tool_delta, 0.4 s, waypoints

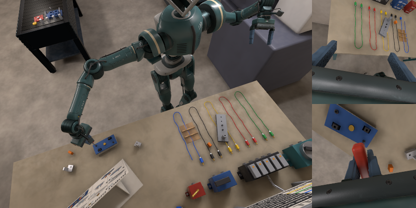R -438 893 288, 0 100 -1, -30 -1 -95, 16. L 550 704 786, -6 68 -73, -97 -23 -13, 110. Base. Camera 1025, -6 87 50, 100 7 0

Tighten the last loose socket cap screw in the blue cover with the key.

R500500509500500500484 B500500500
